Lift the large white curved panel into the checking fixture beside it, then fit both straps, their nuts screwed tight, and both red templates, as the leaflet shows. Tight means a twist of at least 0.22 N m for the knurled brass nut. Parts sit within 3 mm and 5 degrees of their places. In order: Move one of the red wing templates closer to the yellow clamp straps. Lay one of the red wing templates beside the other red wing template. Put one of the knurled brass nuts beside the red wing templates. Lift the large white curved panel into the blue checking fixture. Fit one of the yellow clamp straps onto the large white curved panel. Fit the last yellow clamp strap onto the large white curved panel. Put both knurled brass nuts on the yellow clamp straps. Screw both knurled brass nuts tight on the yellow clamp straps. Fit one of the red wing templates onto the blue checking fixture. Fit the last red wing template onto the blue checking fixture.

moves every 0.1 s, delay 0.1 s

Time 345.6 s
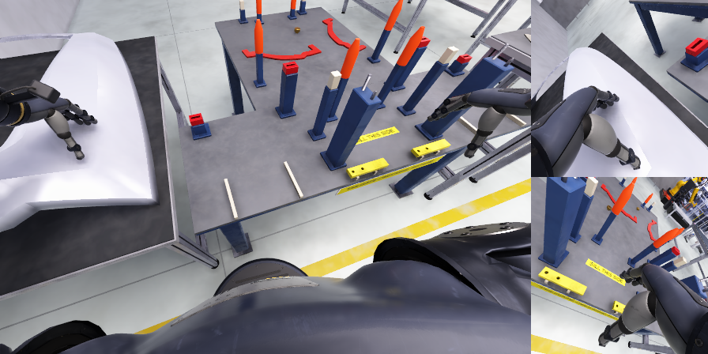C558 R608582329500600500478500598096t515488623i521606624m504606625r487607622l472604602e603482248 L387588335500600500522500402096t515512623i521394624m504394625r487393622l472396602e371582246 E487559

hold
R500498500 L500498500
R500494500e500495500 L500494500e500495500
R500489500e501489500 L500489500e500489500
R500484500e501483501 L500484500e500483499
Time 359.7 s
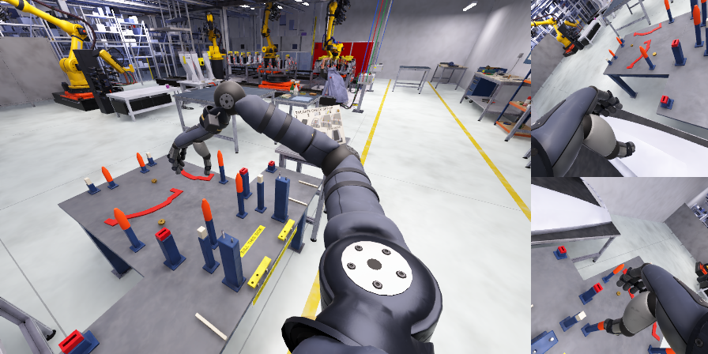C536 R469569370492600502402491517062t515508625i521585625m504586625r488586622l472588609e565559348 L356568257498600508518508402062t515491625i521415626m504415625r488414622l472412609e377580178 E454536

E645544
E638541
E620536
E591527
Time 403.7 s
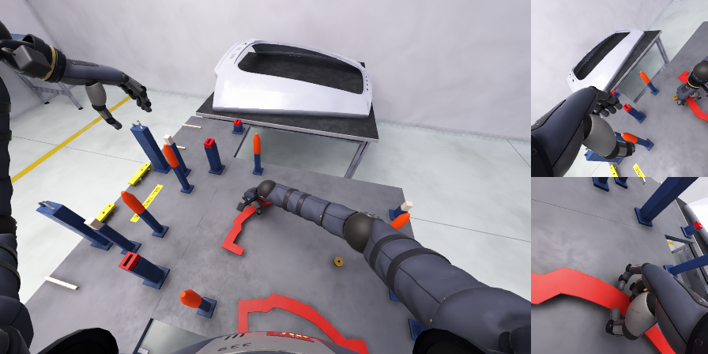C550 R488684359508599490443513581019t519523609i524568609m507545563r490543556l478542551e556606296 L420563353505600507442508419062t515491625i521414626m504415625r488414622l472412609e379575283 E500550

R500508499t504522488i498478487
hold
hold
Ri504479488
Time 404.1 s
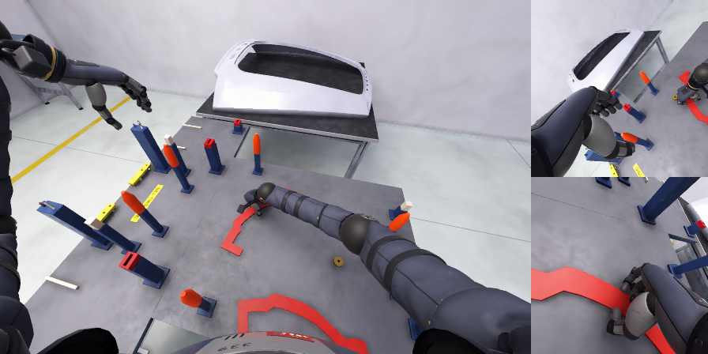C550 R487685359507599490442512580019t519523608i517569609m507545563r490543556l478542551e555606296 L420563353505600507442509419062t515491625i521414626m504415625r488414622l472412609e379575283 E500550

hold
R502504500500501500500t503516492i503484492
Rt501506498i501494498
Rt500499500i500501500
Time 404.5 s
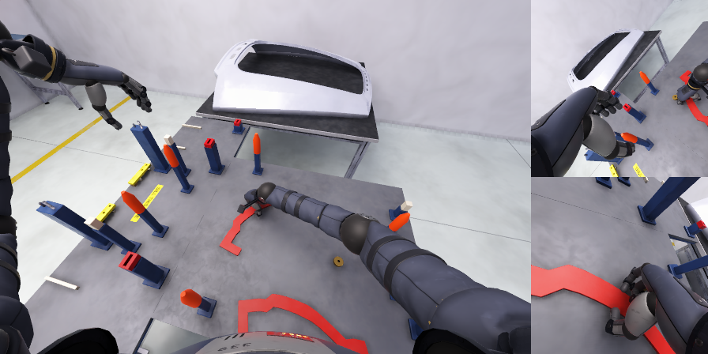C550 R487685359507599490442512580019t519523608i517569609m507545563r490543556l478542551e555606296 L420563353505600507442509419062t515491625i521414626m504415625r488414622l472412609e379575283 E500550

Rt499498500i499502500
Rt499496500i499504500
Rt499495501i499505501
Rt498491502i498513501m500499505r500498504l500499504
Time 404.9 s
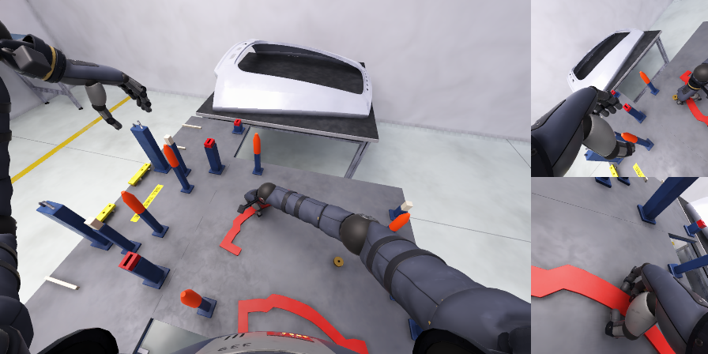C550 R487685359507599490442512581024t518519608i517570608m507545563r490543556l478542551e555606295 L420563353505600507442509419062t515491625i521414626m504415625r488414622l472412609e379575283 E500550

Rt498495501i498514501m500500506r500499504l500499503
Ri498513501m500500506r500498507l501498506
Ri499509501m500500506l500500503
R501501499i499507502m500499505r500500504l500500503
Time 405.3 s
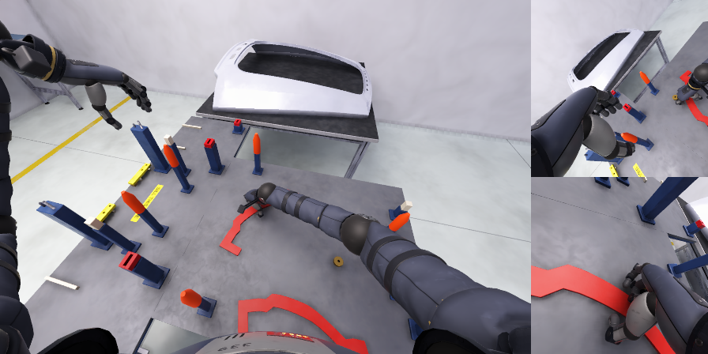C550 R487685359507599490442512581034t516514609i516581607m507544570r490541563l478540556e555606296 L420563353505600507442509419062t515491625i521414626m504415625r488414622l472412609e379575283 E500550

R501489499r500500502l500500502
R502475497499499500500i499504502r500500502
R506472489500492501500i500497500
R511480477499485502500t499501500i500494501r500500502l501499502
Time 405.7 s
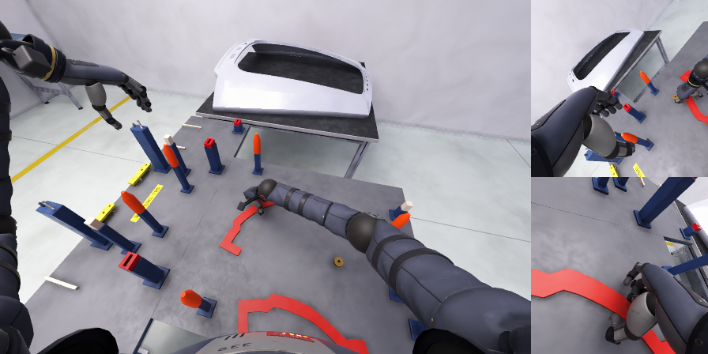C550 R489677357507599491439511578036t516514609i515585610m507543574r490541565l478540558e563605296 L420563353505600507442509419062t515491625i521414626m504415625r488414622l472412609e379575283 E500550

R516488466499478502500t499501499i501494499l501500501e540494497
R519494459499472503500l501500501
R520496457499470504500t500500499
R520497456499470504500t500501500i500499500
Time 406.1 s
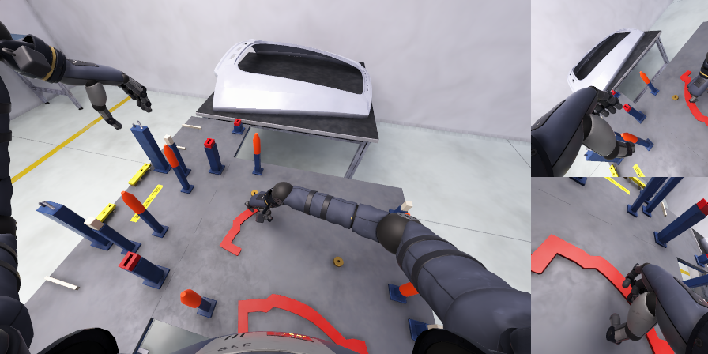C550 R496673340506600493414509550032t515515608i516579609m507543574r490541566l479539560e580603293 L420563353505600507442509419062t515491625i521414626m504415625r488414622l472412609e379575283 E500550

R520497455499470503500i500499499
R520497455499469503500
R520496456499469503500
R520496456499470503500
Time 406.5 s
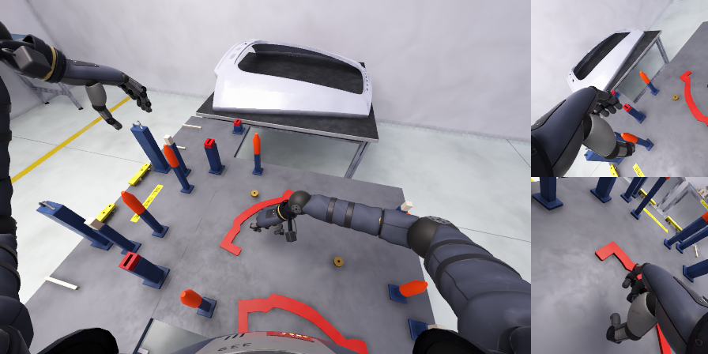C550 R504672321504600495400505506030t515516608i516578608m507543574r490541566l479539560e593599289 L420563353505600507442509419062t515491625i521414626m504415625r488414622l472412609e379575283 E500550

R520497456499470502500t501500499
R520497456499470502500
R520497456499470502500
R520497456500469502500e513493495
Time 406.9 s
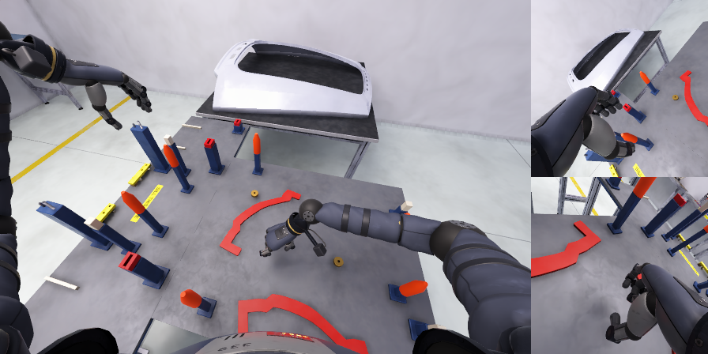C550 R512670302503600497407501463030t516516607i516578608m507543574r490541566l479539560e600597285 L420563353505600507442509419062t515491625i521414626m504415625r488414622l472412609e379575283 E500550

R520497455500469502500i500499500e511493497
R521497456500470502500
R520497456500470501500
R520497456500470501500t500501500
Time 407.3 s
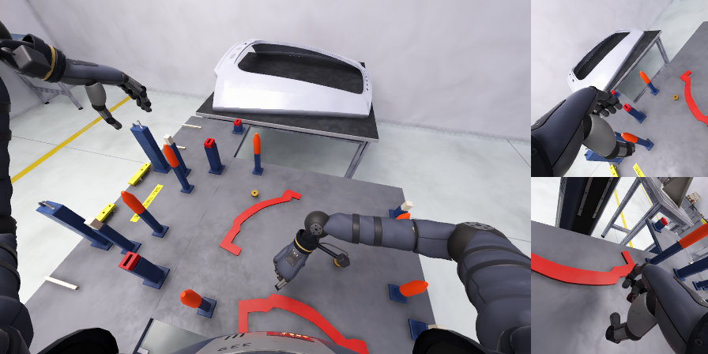C550 R521668283501600499433500426030t516516607i516578608m507543574r490541566l479539560e605595283 L420563353505600507442508419062t515491625i521414626m504415625r488414622l472412609e379575283 E500550

R519500459500471501500
R516506464500473501500
R510517477500483500500
R504524490
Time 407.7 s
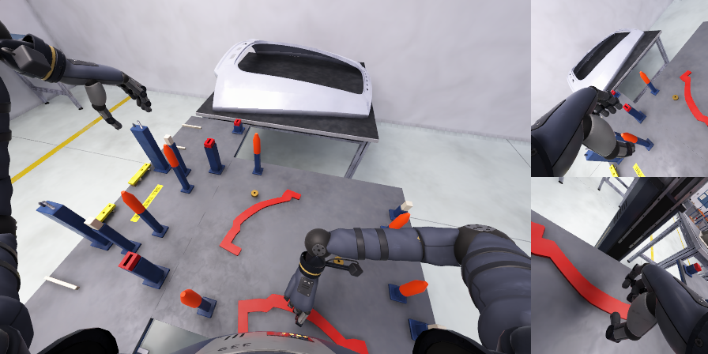C550 R527671269500600500464500407029t516517607i516578608m507543574r490541566l479539560e605596282 L420563353505600507442509419062t515491625i521414626m504415625r488414622l472412609e379575283 E500550

R502517497
hold
hold
R500500500
R500502500
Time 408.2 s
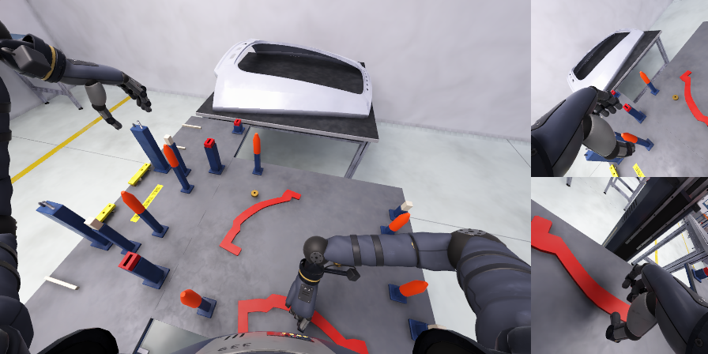C550 R527676268500600500464500407029t516517607i516578608m507543574r490541566l479539560e604598281 L420563353505600507442509419062t515491625i521414626m504415625r488414622l472412609e379575283 E500550

R500511500
R500519499
R500520499
R500516500e495504500
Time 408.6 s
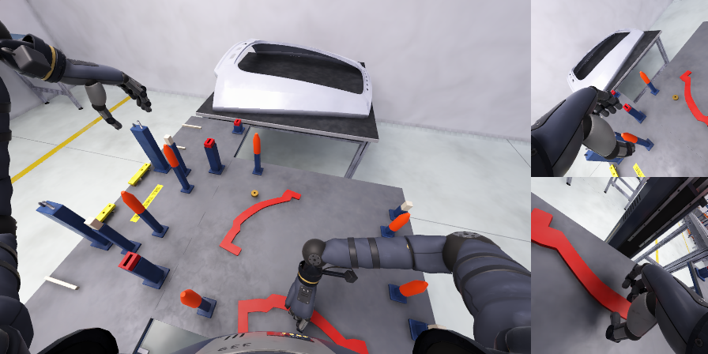C550 R527682268500600499464500407029t516517607i516578608m507543574r490541566l479539560e602600280 L420563353505600507442508419062t515491625i521414626m504415625r488414622l472412609e379575283 E500550

R500513500e495503501
R500511500
R500507499
hold
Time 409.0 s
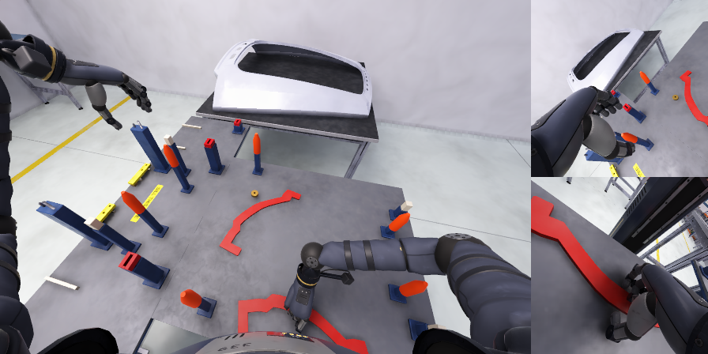C550 R527686268500600500464500407028t517517607i516577607m507543574r490541566l479539560e601602281 L420563353505600507442509419062t515491625i521414626m504415625r488414622l472412609e379575283 E500550

Rt500506499i500495500
Rt500506500
hold
R501502501i500496501
Ri500496501
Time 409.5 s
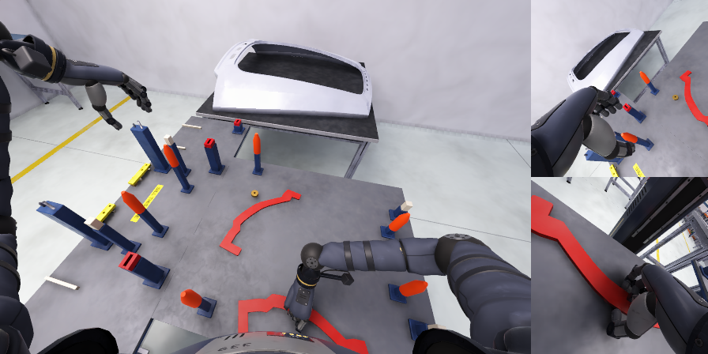C550 R527686268500600500464500407021t516522606i517572607m507543574r490541566l479539560e601602281 L420563353505600507442509419062t515491625i521414626m504415625r488414622l472412609e379575283 E500550

Rt500500501i500501500
Rt500504499i501494498m500500499r500500498l500500499
Rt501512496i502486495m500500497r500500497l500500497
Rt502519493i504480491
Rt502518494i503482492m500500497r500500497l501500497
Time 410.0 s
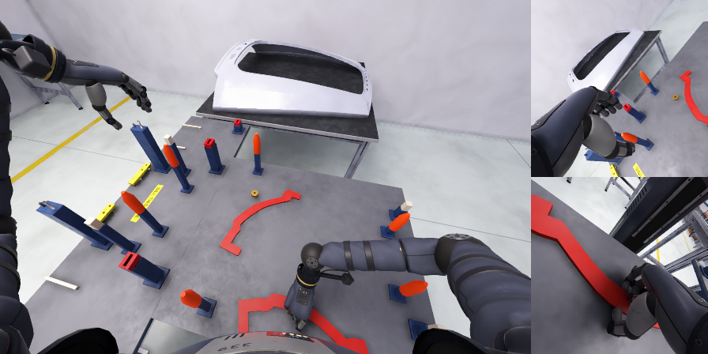C550 R527687268500600500464500407019t516523606i517570606m507543571r490541564l479539557e601602281 L420563353505600507442509419062t515491625i521414626m504415625r488414622l472412609e379575283 E500550

R501500500t502521493i503480491m500500497r500500497l501501498
R501496500i503480491m500500497l501501498
R501493500m500500497r500500497l500500498
R500490500t502521491m500500497l500500498
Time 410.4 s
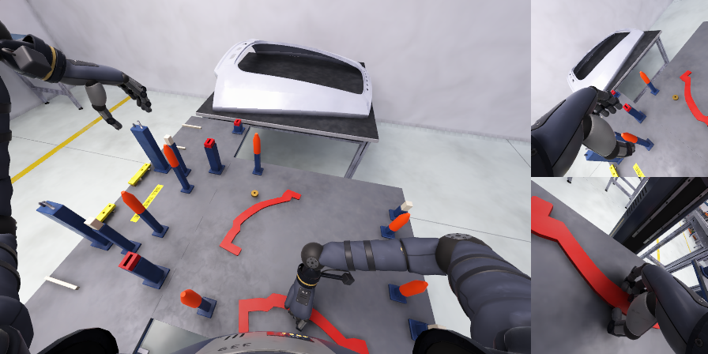C550 R528685268500600500464500407018t516524607i517570608m507543568r490541561l479540555e601601280 L420563353505600507442508419062t515491625i521414626m504415625r488414622l472412609e379575283 E500550

R500487500
R500485500i504480489m500500497r500501497l500501498
R500487500
hold
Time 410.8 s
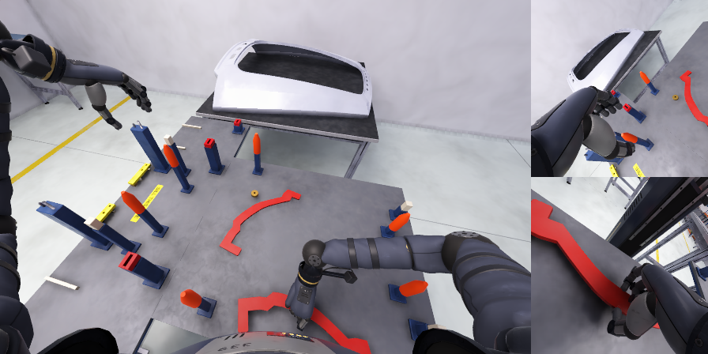C550 R528680268500600500464500407018t516524607i517570608m507543564r490541558l479541552e603599281 L420563353505600507442509419062t515491625i521414626m504415625r488414622l472412609e379575283 E500550

Rm500501499r500501498l500501499
hold
hold
R499493502500502500500
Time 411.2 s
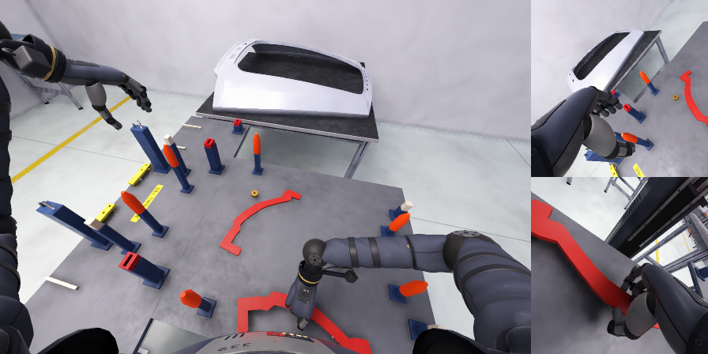C550 R528680268500600500464500407019t516524607i517570608m507544563r490542556l478542551e603599281 L420563353505600507442509419062t515491625i521414626m504415625r488414622l472412609e379575283 E500550

R497488507500506500500
R493490519499513500500
R489494530499519501500
R487497536500521500500
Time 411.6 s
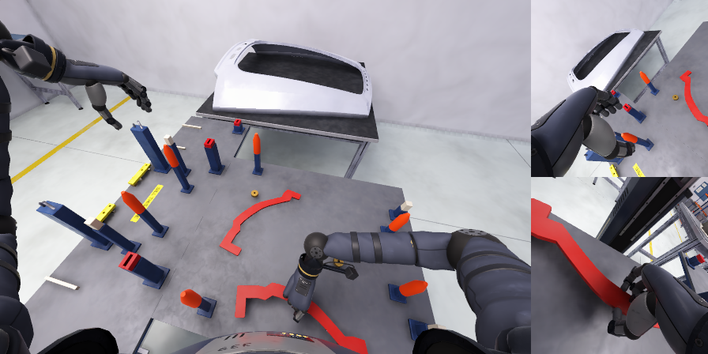C550 R525676276500600499448500415019t516524607i517570608m507544563r490542556l478542551e604598281 L420563353505600507442509419062t515491625i521414626m504415625r488414622l472412609e379575283 E500550

R486499538500521500500
R486500537500521500500
R487500535500522500500e496500504
R487499535500522501500e496500504
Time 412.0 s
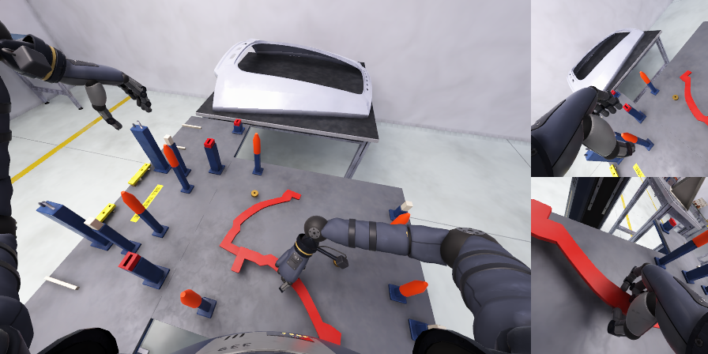C550 R519677292501600499423500436019t516524607i517570608m507544563r490542556l478542551e602598283 L420563353505600507442508419062t515491625i521414626m504415625r488414622l472412609e379575283 E500550

R487498536500521501500e495501504
R488499535500521500500e494502504
R488499535501522500500e493502504
R487499535501522500500e492502504
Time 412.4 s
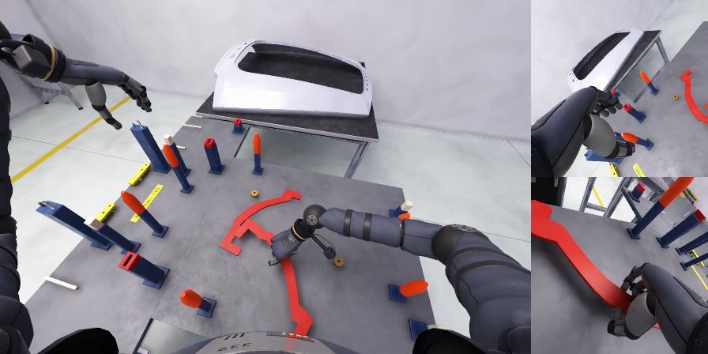C550 R514677307500600499407500464019t516524607i517570608m507544563r490542556l478542551e599599285 L420563353505600507442508419062t515491625i521414626m504415625r488414622l472412609e379575283 E500550

R487499535501521500500e490503505
R487499535500521501500e490503506
R487499534500521501500
R488499529501522500500
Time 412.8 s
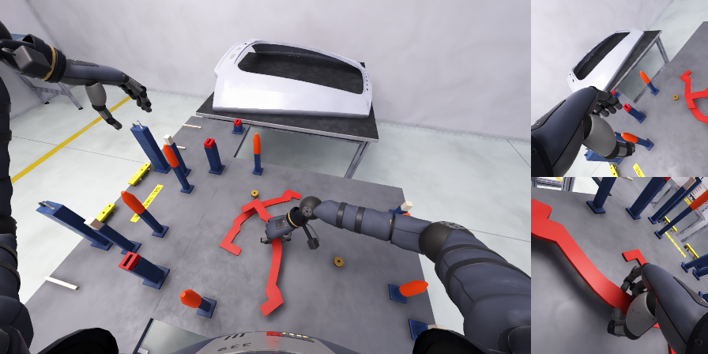C550 R508677323500600499400500496019t516524607i517570608m507544563r490542556l478542551e594600287 L420563353505600507442508419062t515491625i521414626m504415625r488414622l472412609e379575283 E500550

R488499521501522500500
R487498512501521500500
R486499504501521500500
R485499496501521500500
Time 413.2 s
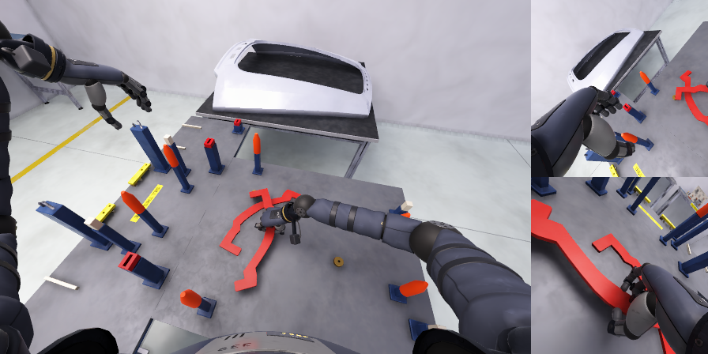C550 R503677329501600499404501528019t516524607i517570608m507544563r490542556l478542551e591603287 L420563353505600507442508419062t515491625i521414626m504415625r488414622l472412609e379575283 E500550

R482499488500521501500
R479499480501522501500
R478500472501522500500
R476499465501521500500
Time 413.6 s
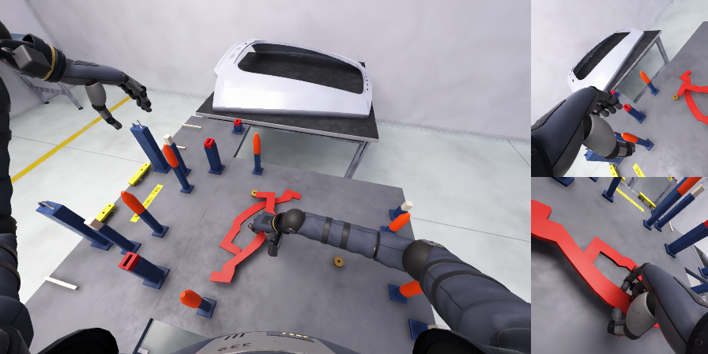C550 R494677322500600499418501558019t516524607i517570608m507544563r490542556l478542551e586614277 L420563353505600507442508419062t515491625i521414626m504415625r488414622l472412609e379575283 E500550

R475499460501521500500
R474500457500522500500
R474500457500522500500
R478501463501522499500
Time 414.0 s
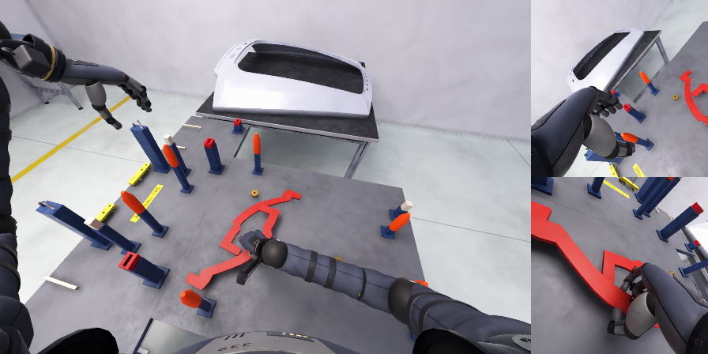C550 R483678305499600499441501581019t516524607i517570608m507544563r490542556l478542551e574627259 L420563353505600507442508419062t515491625i521414626m504415625r488414622l472412609e379575283 E500550

R483502472501521499500
R489506482501516500500
R495509490500511500500
R498506495500506500500
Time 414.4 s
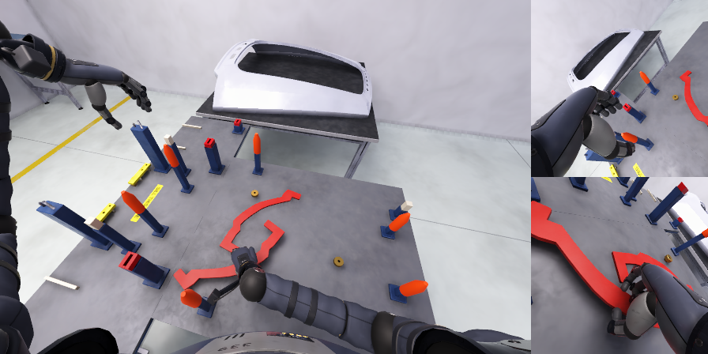C550 R478680296500600499464501593019t516524607i517570608m507544563r490542556l478542551e564631247 L420563353505600507442509419062t515491625i521414626m504415625r488414622l472412609e379575283 E500550

hold
R500499499501500500500
hold
hold
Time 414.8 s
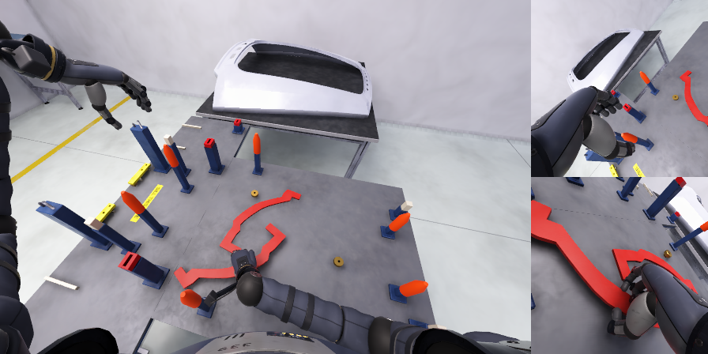C550 R478681296500600500465500594019t516524607i517570608m507544563r490542556l478542551e563632246 L420563353505600507442509419062t515491625i521414626m504415625r488414622l472412609e379575283 E500550

R500507500
R500513500e500499502
R500512500
R500507500
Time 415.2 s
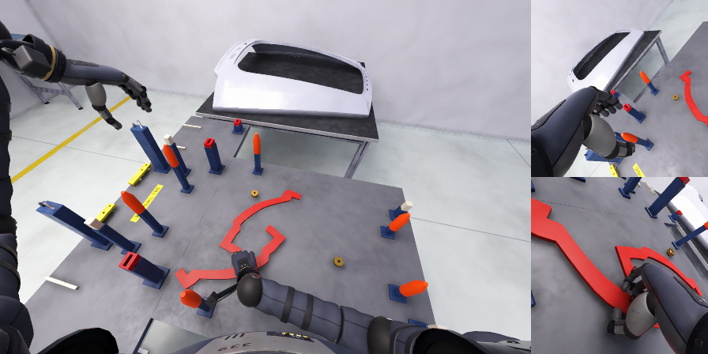C550 R478686296500600500465500594019t516524607i517570608m507544563r490542556l478542551e563632247 L420563353505600507442508419062t515491625i521414626m504415625r488414622l472412609e379575283 E500550

hold
R500501499
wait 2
R500502499t502511496i502489495
Rt501500500i500499500
Rt500498500i500501500
Rt499497500i499503500
Rt499496501i500504500
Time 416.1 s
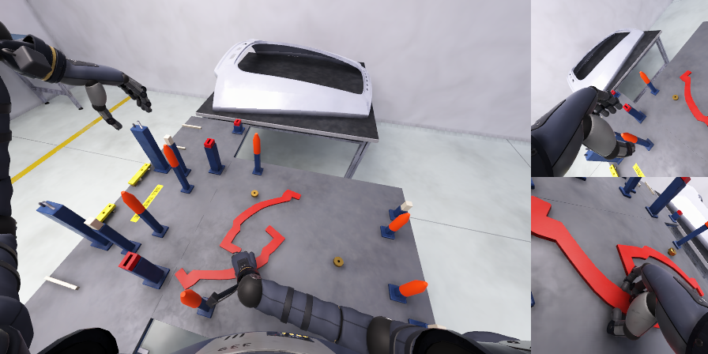C550 R477686296500600500465500594020t516522607i517571607m507544563r490542556l478542551e563632247 L420563353505600507442508419062t515491625i521414626m504415625r488414622l472412609e379575283 E500550

Rt498492502i499509501m500499503r500499502l500499501
R501501500t498491503i498509502m500500506r500499506l500500503
Rt499491503i499508502m500500506r500499505l500499503
Rt500493502i499506502m500500506l501498506
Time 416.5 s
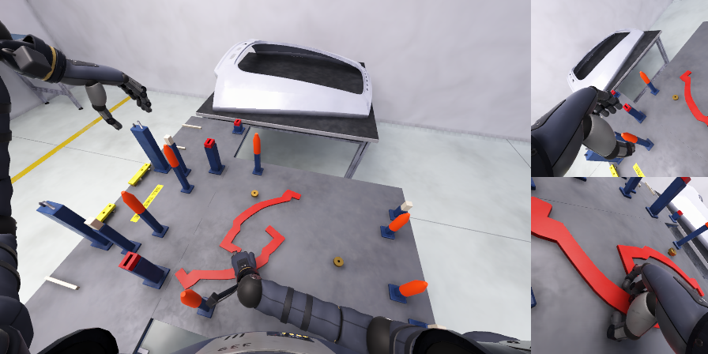C550 R477686296499600500465500594031t514516608i516579608m507544567r490541560l478541553e563632247 L420563353505600507442509419062t515491625i521414626m504415625r488414622l472412609e379575283 E500550

Rt500494501m500500505r500500502
R502492499t501495501i499502501r500500502l500500503
R502471499m500500502r500500502l500500502
R500465501t501502499i500498499r500500502
